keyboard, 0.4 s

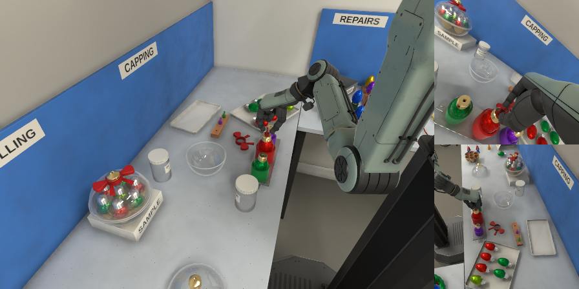R 177 558 751, -5 100 2, -91 -5 42, 5, tips 19 39 148, 21 73 150, 8 53 89, -13 49 79. Base. Camera 713, -1 64 77, 100 1 0

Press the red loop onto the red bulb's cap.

> x5 thumb 0 3 1 index 1 -5 0
